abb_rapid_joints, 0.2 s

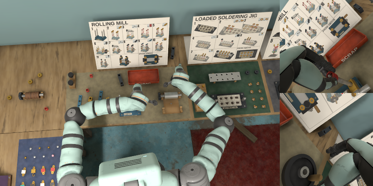R joints 58 53 -48 88 62 -89 73, 620 -293 72, -2 -21 -98, 99 -11 0, 81, tips 13 -10 103, 18 88 105, 3 89 105. L joints 84 21 -65 96 81 -120 128, 510 -55 143, 0 0 -100, -100 -6 0, 9, tips 12 -27 104, 20 -47 106, 5 -49 105. Torso joints 226. Base. Camera 99 -22 1364, 32 -3 -95, -8 -100 1
T_ROB_R: MoveAbsJ [58.4,53.1,-47.7,88.3,61.7,-89.1,73.3], vmax, fine, tool0;
T_ROB_R: g_MoveTo 80.6;
T_ROB_R: Set_thumb [12.8,-10.4,102.9];
T_ROB_R: Set_index [17.6,87.7,104.7];
T_ROB_R: Set_middle [3.5,89.3,105.1];
T_ROB_L: MoveAbsJ [83.9,21.2,-65.1,95.6,80.8,-119.7,127.7], vmax, fine, tool0;
T_ROB_L: g_MoveTo 8.7;
T_ROB_L: Set_thumb [12.3,-26.7,104.4];
T_ROB_L: Set_index [20.2,-46.7,106.3];
T_ROB_L: Set_middle [5.1,-49.3,105.0];
Set_torso [226.5];
Set_base [0.0,0.0,0.0];

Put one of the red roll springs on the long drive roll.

T_ROB_R: Set_thumb [13.0,-11.0,102.7];
T_ROB_R: Set_index [17.8,89.4,103.8];
T_ROB_R: Set_middle [3.5,89.5,105.0];
T_ROB_L: MoveAbsJ [81.2,20.4,-66.7,94.7,76.3,-116.7,126.6], vmax, fine, tool0;
T_ROB_L: g_MoveTo 0.0;
T_ROB_L: Set_thumb [14.0,-35.3,102.2];
T_ROB_L: Set_index [18.5,-39.1,103.2];
T_ROB_L: Set_middle [5.0,-46.4,103.5];
Set_base [-0.1,0.0,0.0];
